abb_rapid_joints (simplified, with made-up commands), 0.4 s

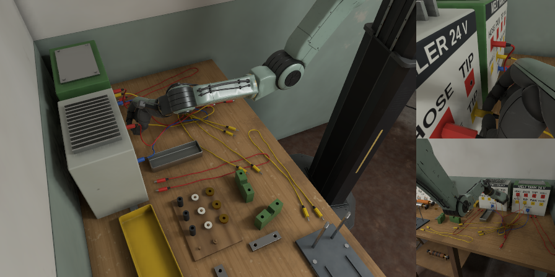R joints -16 29 68 -42 -68 111, 803 77 100, 58 14 -80, 24 -97 0, 0, tips 17 44 128, 24 67 133, 8 54 76, -13 51 68. Torso joints 730. Base. Camera 647 813 827, -10 -66 -74, -99 15 -1
MoveAbsJ [-16.3,28.7,68.3,-41.9,-68.4,110.6], v10, fine, tool0;
g_MoveTo 0.0;
Set_thumb [17.0,44.3,127.9];
Set_index [24.2,67.3,132.8];
Set_middle [8.3,53.6,75.8];
Set_ring [-13.4,51.2,67.7];
Set_torso [729.7];
Set_base [0.0,0.0,0.0];

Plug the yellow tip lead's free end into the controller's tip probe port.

MoveAbsJ [-16.2,28.9,68.2,-41.7,-67.7,110.2], v10, fine, tool0;
g_MoveTo 0.4;
Set_thumb [25.7,68.4,113.8];
Set_index [30.3,40.6,113.6];
Set_middle [8.4,53.6,76.2];
Set_ring [-13.5,51.3,68.5];
Set_base [0.1,0.0,0.0];
